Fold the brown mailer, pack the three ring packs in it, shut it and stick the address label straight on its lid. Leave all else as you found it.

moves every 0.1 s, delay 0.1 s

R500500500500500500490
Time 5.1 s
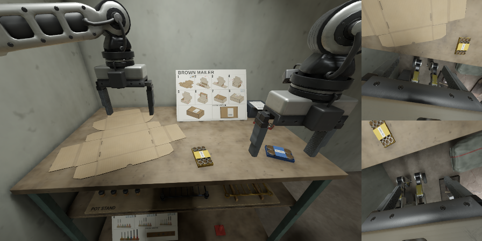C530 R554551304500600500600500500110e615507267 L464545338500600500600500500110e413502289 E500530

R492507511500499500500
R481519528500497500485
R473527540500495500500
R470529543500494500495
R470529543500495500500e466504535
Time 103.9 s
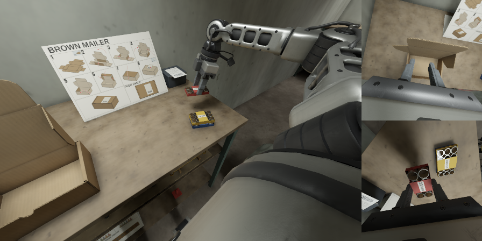C544 R518578375476597496520501402047e585525329 L397528277474587543586500552035e389501188 E460545

hold
R502503491
R507508470
R511513455
R511515452500501500500
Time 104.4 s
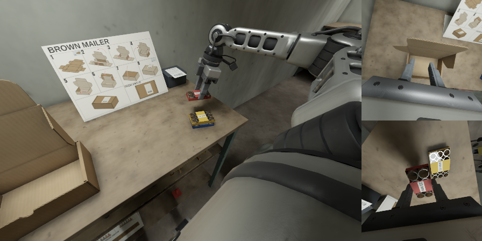C545 R520580367476597495520500402047e588527326 L397528277474587543586500552035e389501188 E460545

R508517462
R505519477
R502519489
R501518496
R500514500500500500527
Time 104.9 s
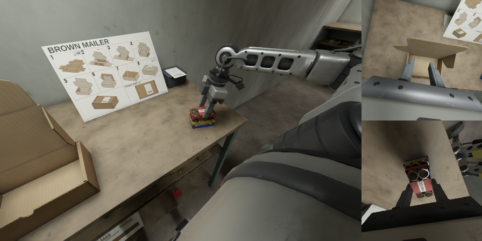C544 R523590353476597495519500402047e597532318 L397528277474587543586500552035e389501188 E460545

R500507501
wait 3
R500500500
hold
hold
R500500500500500500514
R500500500500500499500
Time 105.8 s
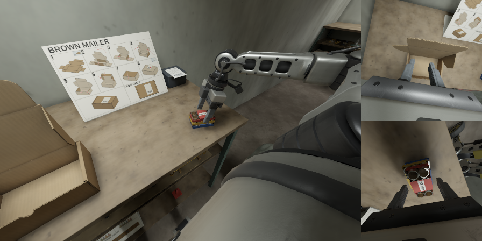C544 R523593353476597495519500402074e597532318 L397528277474587543586500552035e389501188 E460545

R500505500502500491500
R500510500503500483500
R500513500504500479500e472489524
R500514500504500479500e468488525
R500513500505500479500e464487525
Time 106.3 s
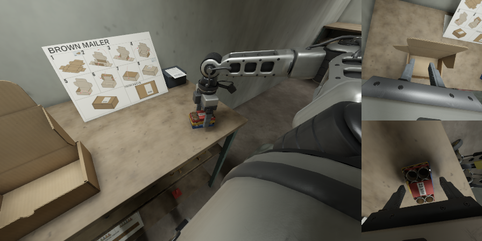C544 R523598353501600500519500402088e590530325 L397529277474587543586500552035e389501188 E460545

R500512500504500480471e463491523
R500507501503500488500
R500503500501500496500
hold
hold
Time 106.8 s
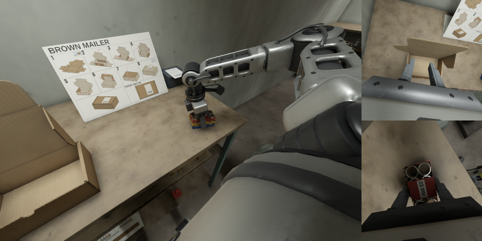C544 R523601353524597505519500402061e576526334 L397529277474587543586500552035e389501188 E460545

R501501499499500500497
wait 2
E507500
E529500
E561500
E595500
E622500
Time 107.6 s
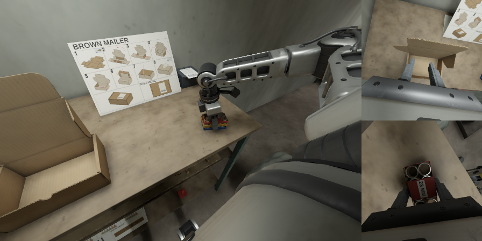C544 R541601348524597501504500400061e591526322 L405529292481587546592500538035e384501205 E468545

E638500
E640500
E628500
E602500
E567500
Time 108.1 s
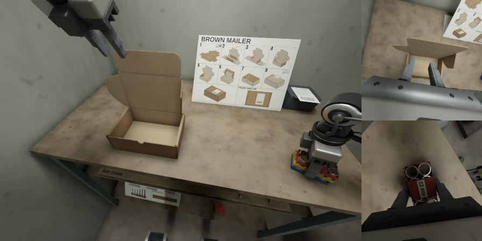C545 R607601294519597485439500421061e628526242 L468529339515587548595500469035e395501287 E509545

hold
hold
hold
hold
hold
hold
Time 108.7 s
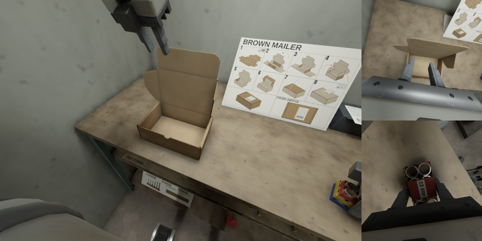C545 R617601275517597482426500433061e628526220 L487529344523587544589500453035e407501304 E519545

R500475499 L484485505
R498450500500499501500 L468471511
R487442505501494501500 L459465512
R473452509501487502500 L463468512
R459470515501480503500e496483521 L478480508
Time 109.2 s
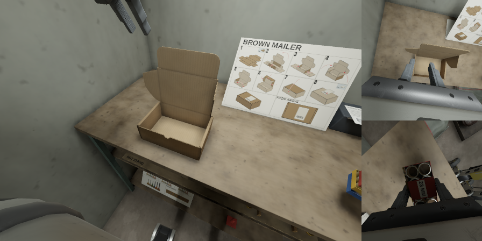C544 R613583276516597484430499428061e628523217 L474517348524587544588500453035e402502301 E519545

R447485517501474504500e494481530
R441493517500472504500
R440495517501471504500
R440497517501472504500
R440498516502472503500
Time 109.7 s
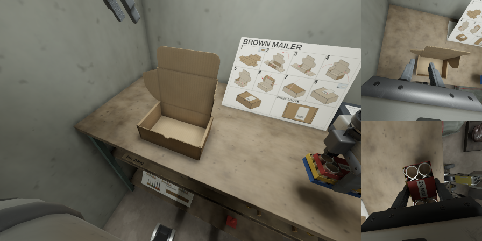C544 R581576286515599494477497403061e623513238 L470513349523587544588500453035e401502300 E519545

R439498517502473502500e475487548
R439498517502474502500e468487549
R439498518502474501500e465490548 L499500500
R440498518502474501500e461493545
R440498519502475501500e457495542
